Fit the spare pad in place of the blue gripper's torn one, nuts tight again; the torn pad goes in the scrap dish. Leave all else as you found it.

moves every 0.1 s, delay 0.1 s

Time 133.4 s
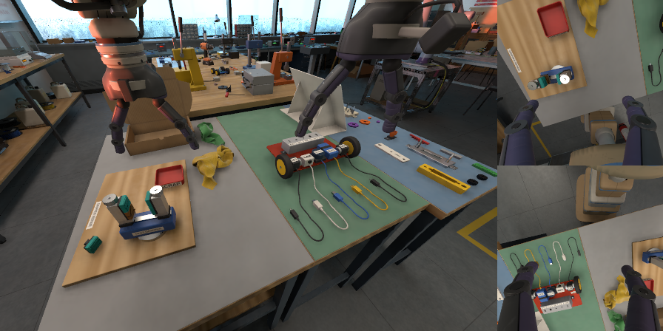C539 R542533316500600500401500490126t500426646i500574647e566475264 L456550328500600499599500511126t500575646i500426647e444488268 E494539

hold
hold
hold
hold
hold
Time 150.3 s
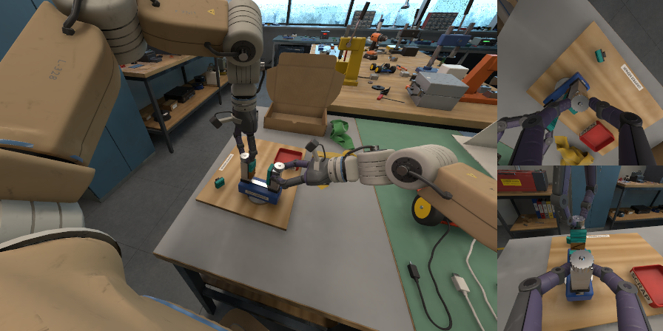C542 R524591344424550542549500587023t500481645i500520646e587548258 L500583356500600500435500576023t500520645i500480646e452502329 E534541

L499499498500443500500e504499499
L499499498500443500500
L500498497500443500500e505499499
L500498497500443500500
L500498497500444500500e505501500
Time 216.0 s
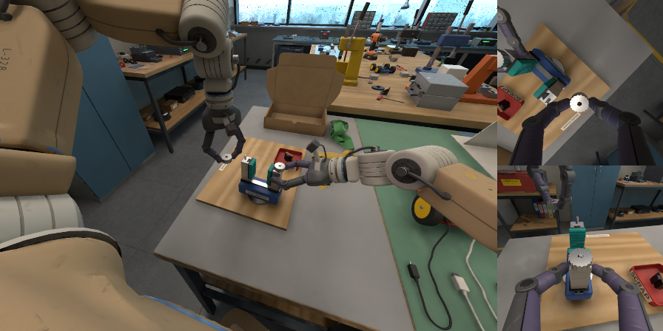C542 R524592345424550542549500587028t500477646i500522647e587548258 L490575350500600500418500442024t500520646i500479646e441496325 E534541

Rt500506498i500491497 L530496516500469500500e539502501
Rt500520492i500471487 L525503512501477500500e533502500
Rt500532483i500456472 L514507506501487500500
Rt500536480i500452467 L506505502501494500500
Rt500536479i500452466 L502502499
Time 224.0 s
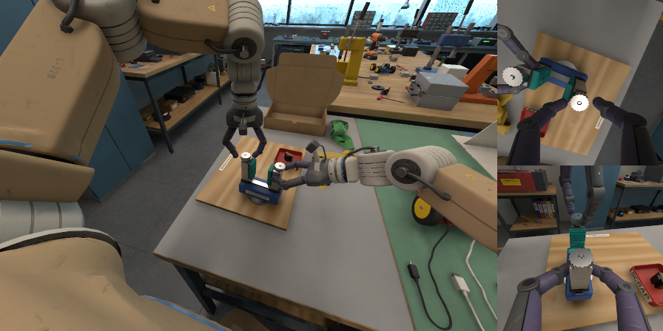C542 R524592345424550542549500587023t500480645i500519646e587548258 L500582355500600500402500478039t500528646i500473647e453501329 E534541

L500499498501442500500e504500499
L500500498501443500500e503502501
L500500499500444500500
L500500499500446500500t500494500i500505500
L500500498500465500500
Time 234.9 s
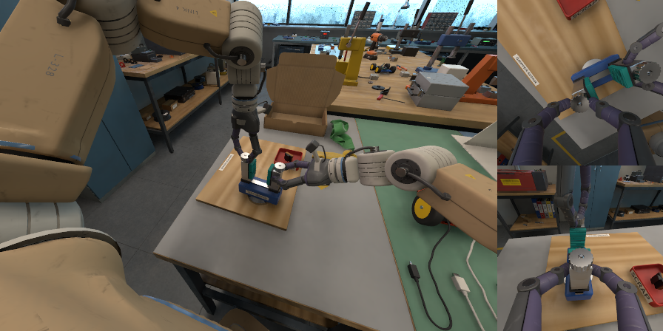C542 R524592345424550542549500587023t500480645i500519646e587548258 L500583355500600500550500413023t500520646i500480646e454497326 E534541

L500497498500510500500t500501500i500499500
L500497499500480500500t500503500i500497500
L500496498500457500500t500505500i500496500
L500497498500445500500t500507500i500494500
L500497498500442500500t500505500i500496500
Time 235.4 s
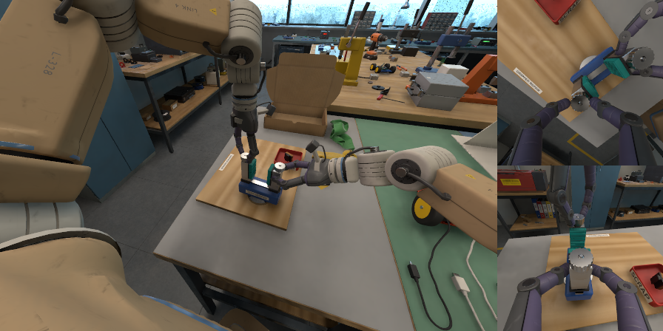C542 R524592345424550542549500587023t500480645i500519646e587548258 L500582355500600500566500425032t500524646i500476647e453499327 E534541

L500498498500442500500t500502500i500498500
L500498498500443500500
L500498498500444500500e504504502
L500499498500442501500e505500499
L500498498501442501500
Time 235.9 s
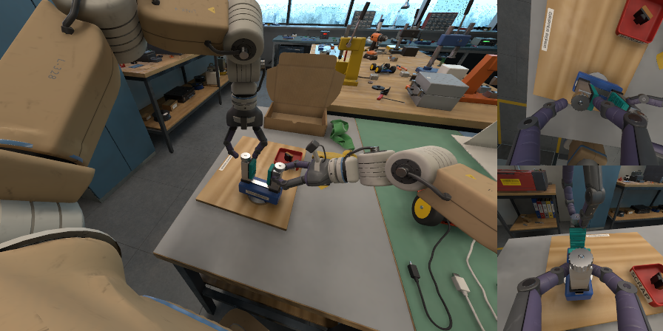C542 R524592345424550542549500587023t500480645i500519646e587548258 L500582355500600500598500518038t500528646i500473647e453501329 E534541

L500498498501444500500e503500500
L500499498500443500500
L500498498500443500500e504500500
L500499498500442500500
L501498498500444500500e503500499
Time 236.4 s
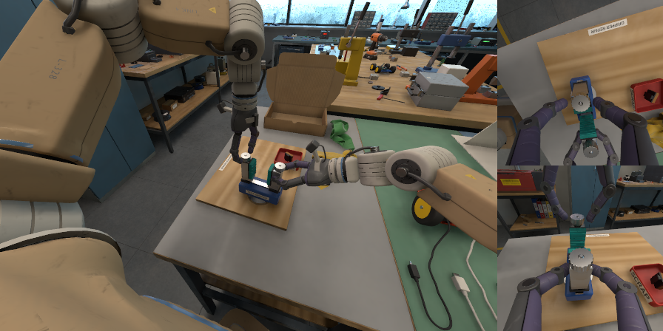C542 R524592345424550542549500587023t500480645i500519646e587548258 L500582355500600500536500593038t500528646i500473647e453502329 E534541

L500499498500443500500
L500498498501442500500e503500499
L500498498500442500500e503500500
L500498498500442500500e504499499
L500499498500442500500
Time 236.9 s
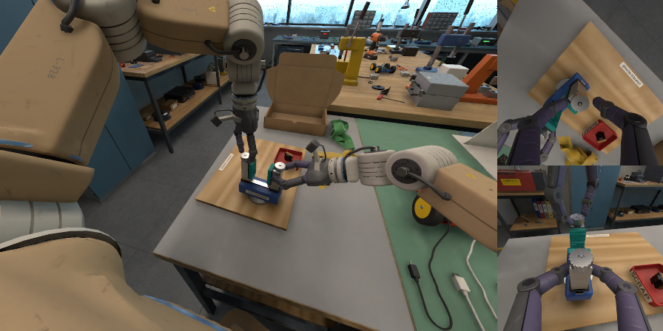C542 R524592345424550542549500587023t500480645i500519646e587548258 L500582355500600500439500579038t500528646i500473647e453501329 E534541

Rt500534482i500451464 L500499498500443500500e503501500
L500498498500443500500
L500498498501443500500e503499499
L500499499500443500500
L500498498500443500500e503501500
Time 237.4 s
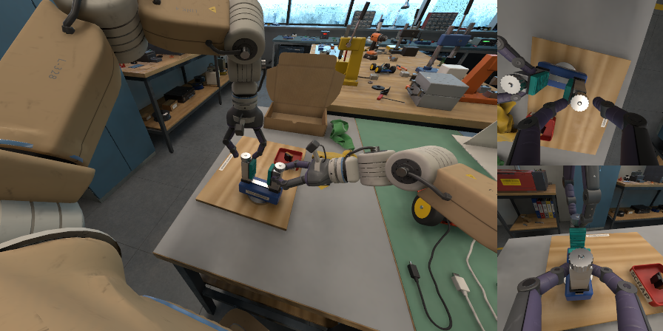C542 R524592345424550542549500587023t500480645i500519646e587548258 L500582355500600500401500489038t500528646i500473647e453502329 E534541

L500499498500443500500e503501500
L500499498501442500500e503500500
L500500498501443500500e502502501
L500500498500446500500t500495500i500505500
L500500498500466499500
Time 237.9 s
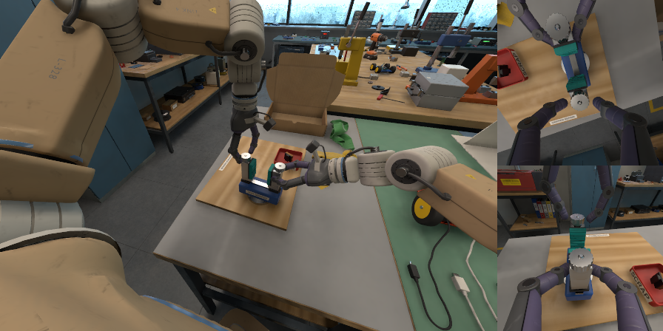C542 R524592345424550542549500587023t500480645i500519646e587548258 L500583355499600500465500406036t500527646i500474647e453502329 E534541

L500500499500486500500t500494500i500505500
L500500498t500494500i500505500
L500500498500500500500t500494500i500505500
Lt500498499i500502499
Lt500494498i500509497
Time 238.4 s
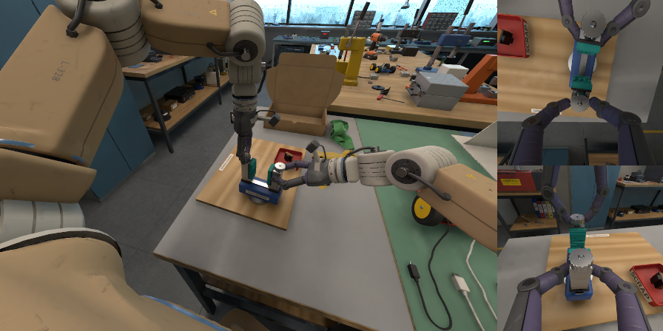C542 R524592345424550542549500587023t500480645i500519646e587548258 L500583355500600500477500403026t500521647i500478647e452503330 E534541

Lt500488495i500517493
Lt500485494i500521492
L500499498501504500500
L500499498501523500500
L500499498500543500500e505493495
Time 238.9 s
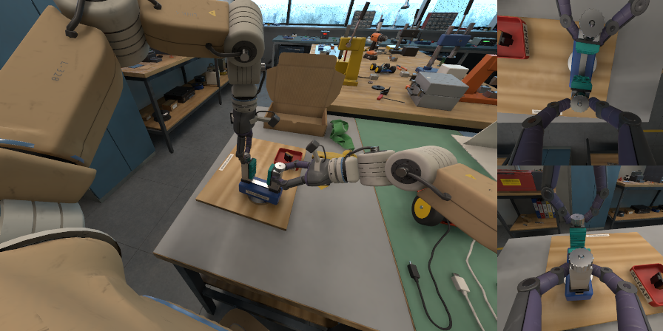C542 R524592345424550542549500587023t500480645i500519646e587548258 L500583356500600500465500406024t500520646i500480646e452503330 E534541

L500499498500554500500
L500499498500556500500
L500499498500557500500
L500499498500557500500
L500499498500557500500e504501500
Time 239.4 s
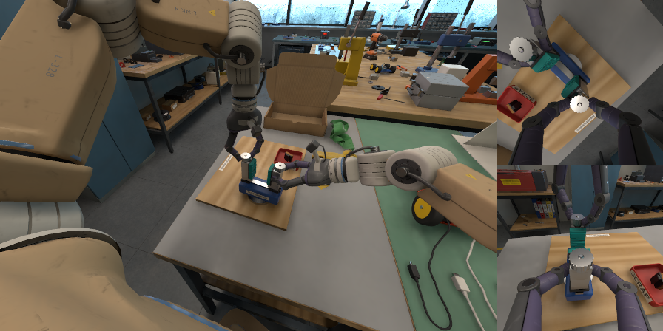C542 R524592345424550542549500587023t500480645i500519646e587548258 L500583356500600500402500478024t500520646i500480646e453499327 E534541

L500499498500557501500
L500499498500557501500e504504502
L500498497500558500500
L500499498500557500500e502503502
L500499498500558500500
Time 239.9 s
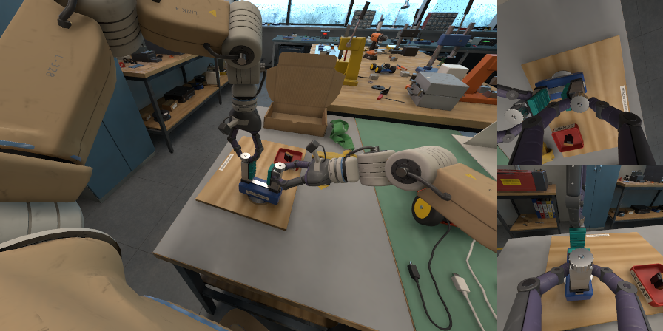C542 R524592344424550542549500587023t500480645i500519646e587548258 L500583355500600500431500572024t500520646i500480646e453499327 E534541

L500499498500557500500e503503501
L499499497500557500500
L499499498501556500500e503502501
L499499498501557500500
L499499498500557500500e504503502
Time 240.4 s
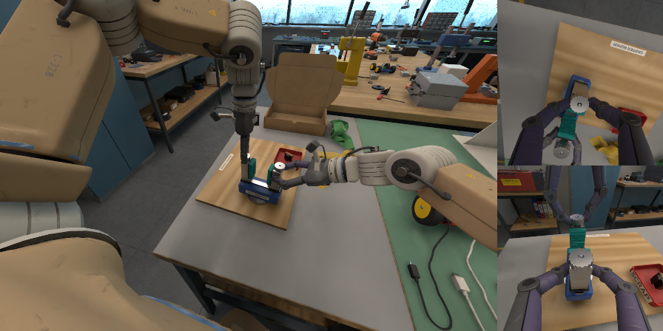C542 R524592345424550542549500587023t500480645i500519646e587548258 L500583355500600500525500597024t500520646i500480646e453499327 E534541

L499499498500557501500
L499499498500557500500e504502501
L499498498501557500500e502504502
L499499499501558500500
L499499499500557500500e504502501
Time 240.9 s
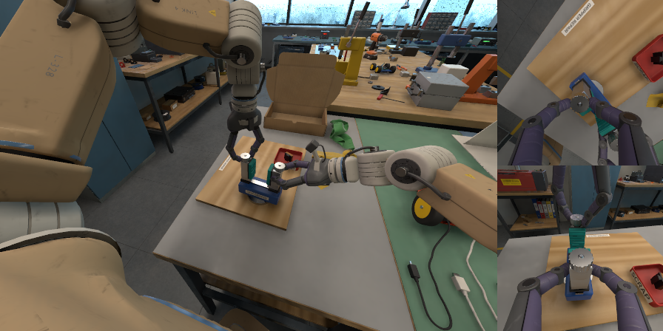C542 R524592345424550542549500587023t500480645i500519646e587548258 L500583355500600500596500529024t500520646i500480646e453499327 E534541

L500499499500557500500
L500499499500557500500e503503502
L500498499501557500500
L500498499500558500500e503503502
L500498498500558500500
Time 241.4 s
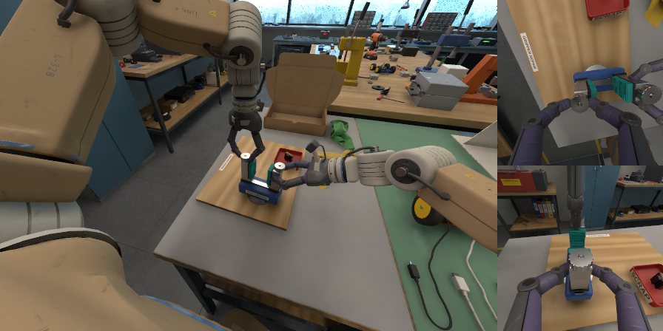C542 R524592345424550542549500587023t500480645i500519646e587548258 L500584355500600500567500426024t500520646i500480646e453499327 E534541

L500498498500554500500t500489497i500516495
L500498498501534500500t500496499i500505499
L500497498501510500500t500501500i500499500
L500497499500480500500t500503500i500497500
L500497499500457500500t500505500i500495500
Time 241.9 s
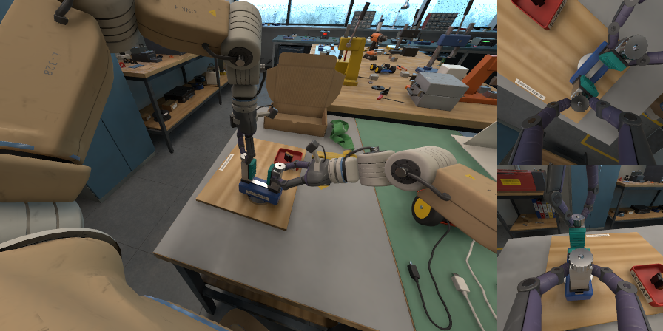C542 R524592345424550542549500587023t500480645i500519646e587549258 L500583356500600500551500414029t500523646i500477646e453498327 E534541

L500497498500446500500t500506500i500495500
L500497498500445500500
L500497498500444500500t500502500
L500498498500445500500e504504502
L500499498500445500500
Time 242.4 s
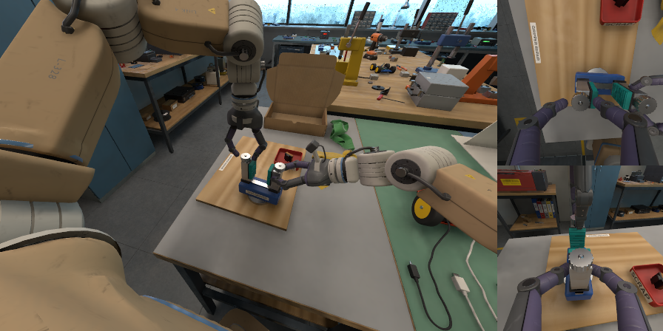C542 R524592345424550542549500587023t500480645i500519646e587548258 L500583356500600500599500487038t500528646i500473647e453502329 E534541

L501498498500444500500e504500499
L500498498500443500500
L500498498500443500500e504499499
L500499498500444500500
L500498498500445500500e505500500
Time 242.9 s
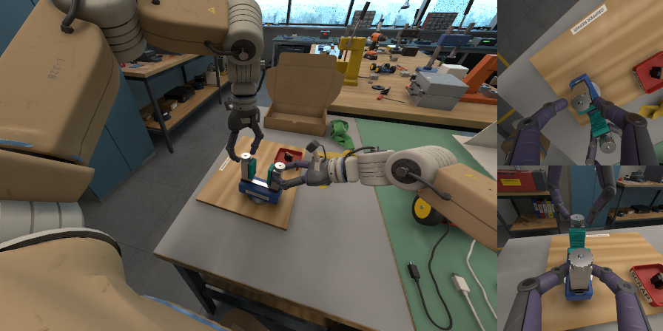C542 R524592345424550542549500587023t500480645i500519646e587548258 L500582355500600500557500582038t500528646i500473647e453502329 E534541

L500499498500443500500
L500498498500444500500e505499499
L500499498500444500500
L500498498500443500500e505499499
L500499498500444500500
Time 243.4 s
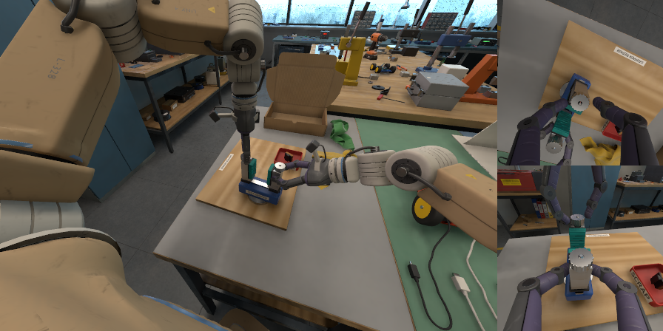C542 R524592345424550542549500587023t500480645i500519646e587548258 L500582355500600500461500592038t500528646i500473647e453501329 E534541

L500498498500444500500e505500500
L500499498500443500500
L500498498500445500500e505499499
L500499498500444500500
L500499498500443500500e504500499
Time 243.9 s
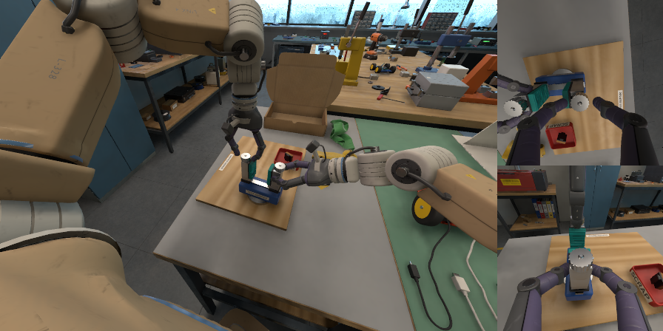C542 R524592345424550542549500587023t500480645i500519646e587548258 L500582356500600500404500527038t500528646i500473647e453501329 E534541

L500500499500444500500
L500499499500447500500t500495500i500505500e503502501
L500500498500466500500
L500500497t500495500i500505500
L500500498t500495500i500505500
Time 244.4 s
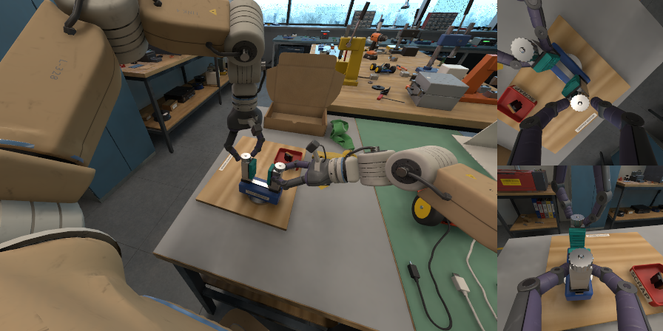C542 R524592345424550542549500587023t500480645i500519646e587548258 L500583356500600500409500458029t500523646i500477646e453502329 E534541

L500500498t500495500i500505500
Lt500499500i500501500
Lt500494498i500508497
Lt500489496i500516494
Lt500485494i500521492
hold
Li500521492
L500499498500512500500t500478490i500531485
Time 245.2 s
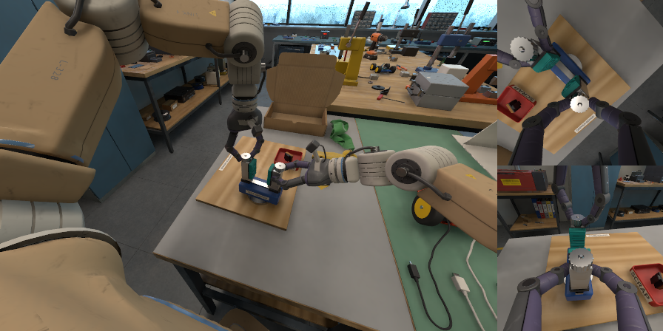C542 R524592345424550542549500587023t500480645i500519646e587548258 L500583356500600500409500458023t500520646i500480646e453502329 E534541

L500499499500533500500t500471485i500541477
L500499498500550500500t500470485i500541476
L500499498500556500500e506492494
L500499498500556500500i500541476e505495496
L500499498501556500500
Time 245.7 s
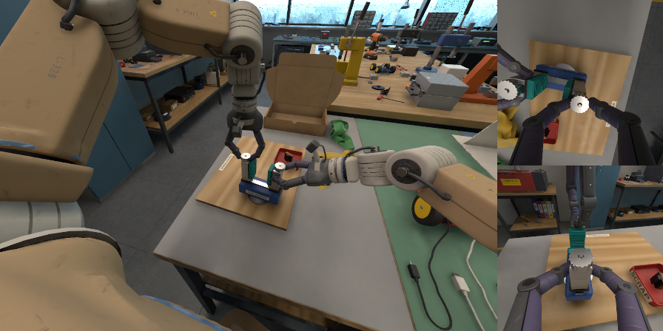C542 R524592345424550542549500587023t500480645i500519646e587548258 L500584356500600500411500546022t500519645i500480646e453499328 E534541

L500499498501556500500e503502501
L500499498500556501500
L500499498500557501500e504504502
L500499498500558500500
L499499498500558500500e502502501
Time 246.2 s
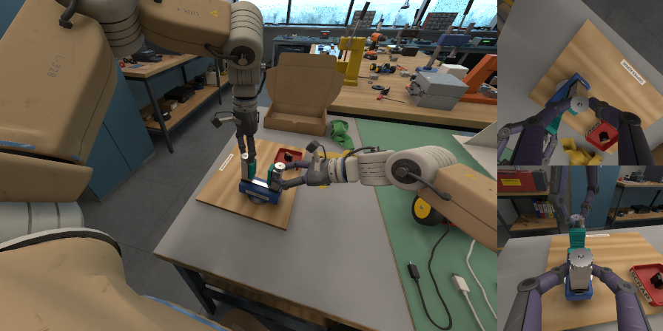C542 R524592345424550542549500587023t500480645i500519646e587548258 L500584356500600500481500598022t500519645i500480645e453500328 E534541

L499499498500557500500
L499499498500544500500e503504502
L499499498501523500500
L500499498501508500500
hold
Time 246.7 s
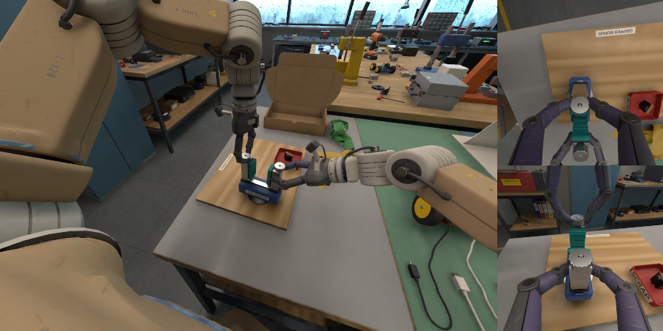C542 R524592344424550542549500587023t500479645i500519645e587548258 L500583356500600500540500591022t500519645i500480646e453500328 E534541

hold
hold
L500499498500509500500t500466481i500547470
L500499498500516500500t500465479i500548468
L500499498500514500500
L502498497
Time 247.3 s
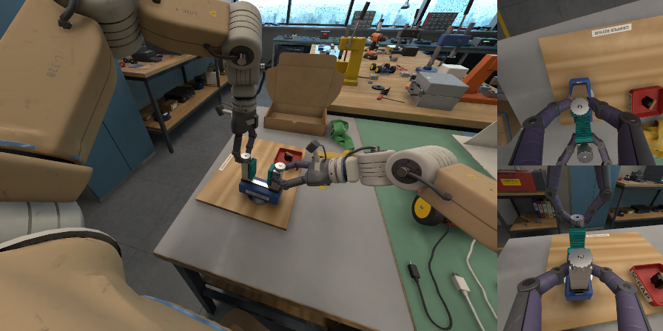C542 R524592344424550542549500587023t500479645i500519645e587548258 L500584356500600500552500586021t500518645i500481645e453499327 E534541

Lt500466480
hold
hold
L502498497500500500500t500482492i500528488
Rt500527488i500460476 L502497497500499500500t500500499i500501500
Rt500509497i500485495 Lt500502500i500498500
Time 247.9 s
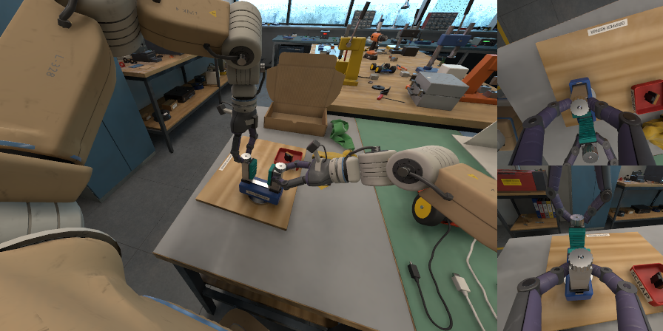C542 R525592344424550542549500587023t500479645i500519645e587548258 L500584356499600500554500584022t500519645i500481646e454499327 E534541

Rt500499500i500501500 Lt500503500i500496500
Rt500497500i500503500 Lt500507500i500492500
Rt500496500i500504500 Lt500509500i500491500
Rt500490500i500511500 Lt500507501i500494501
L500499499500499500500
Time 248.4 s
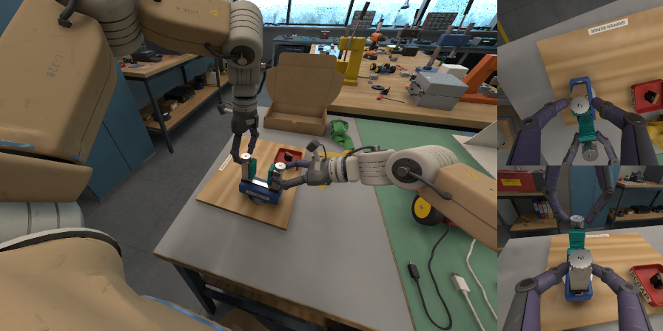C542 R524592345424550542549500587035t500473645i500524646e587548258 L500583356500600500553500585042t500529645i500471646e454499327 E534541

Rt500496500i500507500
L500496498t500505500i500495500
L500485498
R501498496 L500472497
R508493493 L497458493
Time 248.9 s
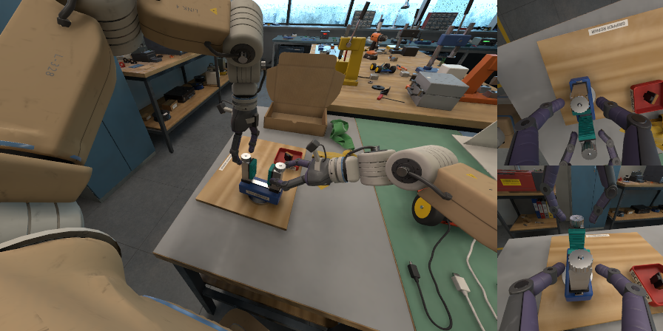C542 R524592344424550542549500587046t500469645i500531646e587548258 L500578356500600500553500585053t500535646i500466647e454497325 E534541

R516488489 L494450489
R523483484 L490448482e496473475
R529480481 L487452476e492472472
R532477479 L487461476
R531478479t500500501 L490472482
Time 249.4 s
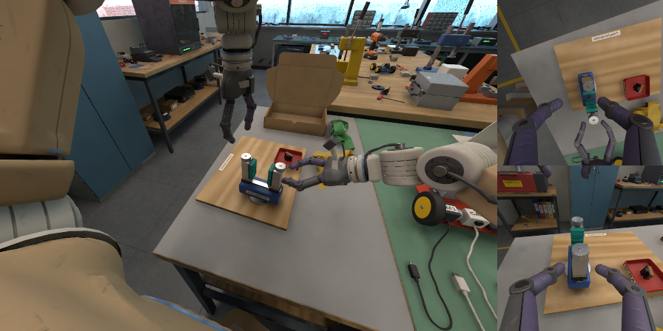C542 R535585339425550543549500587046t500469645i500531646e601546251 L495556348500600501552499585054t500535646i500465647e449484313 E534541

R526482483 L494485490
R519486488 L498493495
R510492493
hold
hold
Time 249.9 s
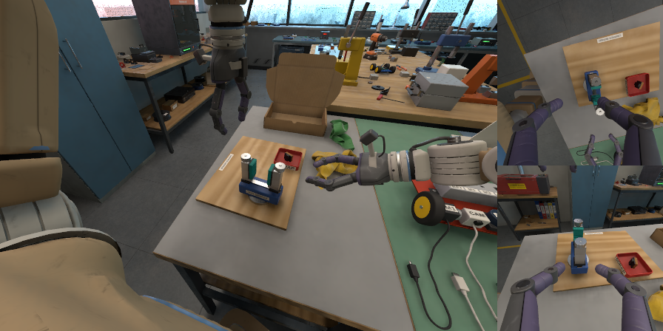C542 R545578333424550542549500587046t500469646i500531646e608543247 L493550345500600500552500585054t500535646i500465647e448482311 E534541

hold
hold
hold
hold
hold
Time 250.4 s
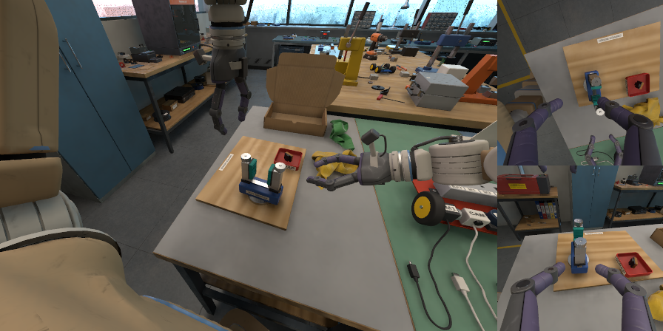C542 R545578333424550542549500587046t500469646i500531646e608543247 L493551345500600500552500585054t500535646i500465647e449482311 E534541

hold
hold
hold
hold
hold
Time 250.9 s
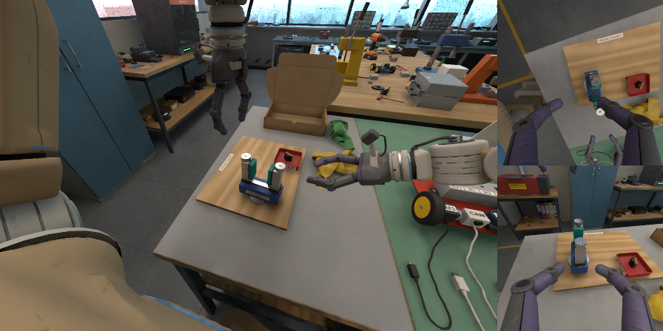C542 R545578333424550542549500587046t500469646i500531646e608543247 L493551345500600500552500585054t500535646i500465647e449482311 E534541

done
